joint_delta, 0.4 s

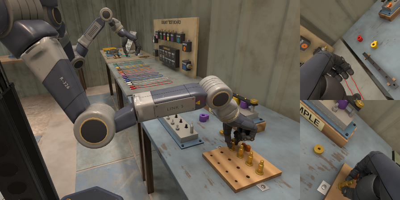R joints 29 33 -21 63 21 -60 -17, 599 -316 42, 1 0 -100, 100 7 1, 1, tips 15 35 125, 16 59 126, 6 43 74, -10 41 66, -22 39 60. L joints 70 46 -49 109 51 -96 -5, 439 347 251, 0 0 -100, -98 18 0, 39, tips 15 -20 124, 21 -75 125, 4 -74 125, -12 -75 122, -27 -77 109. Torso joints 635. Base. Camera 204 -688 425, 28 87 -41, 94 -33 -5

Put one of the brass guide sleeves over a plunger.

R500503501511498487505499t502515495i503485495m500500495r500500495l501501497 Lt500500500i500500500m500500500l500500500 B500500500
